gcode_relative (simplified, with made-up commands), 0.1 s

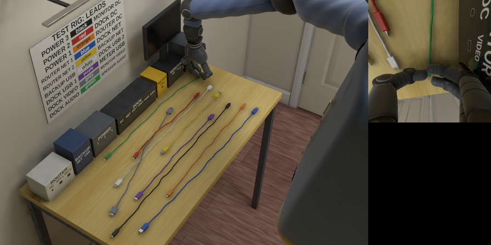R 861 -662 17, -2 -19 -98, 96 -26 3, 2, tips 0 -16 156, 15 3 155, -15 14 158. Base. Camera -13 810 1370, 39 -61 -69, -84 -55 0

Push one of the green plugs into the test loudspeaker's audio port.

G91 G1 X0.0 Y0.0 Z0.0 A0.0 B0.0 C0.0 S0.0
M100 (thumb) 0.0 1.9 0.4
M100 (middle) 0.0 -1.5 -0.1
